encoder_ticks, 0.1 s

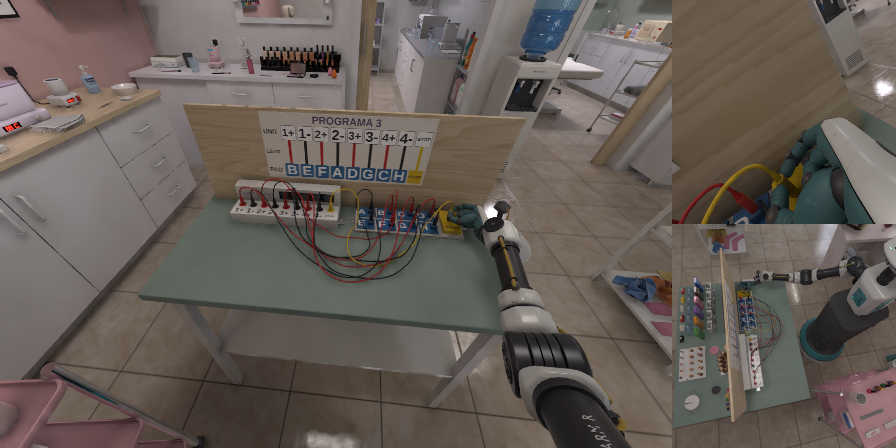R joints 48 29 51 67 -30 29, 742 -443 49, 69 63 -34, 68 -74 0, 3, tips 18 33 106, 19 57 109, 6 45 62, -10 44 55, -22 42 51. Torso joints 244. Base. Head -6 35. Camera 142 -13 567, 74 -8 -67, -10 -99 1
2595,2380,2624,2814,1708,2383,3,18,33,106,19,57,109,6,45,62,-10,44,55,-22,42,51,244,0,0,2048,1982,2441

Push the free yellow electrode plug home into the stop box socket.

2589,2375,2661,2717,1681,2455,11,18,27,107,18,64,108,6,44,67,-10,41,58,-22,40,54,244,0,0,2048,1982,2441
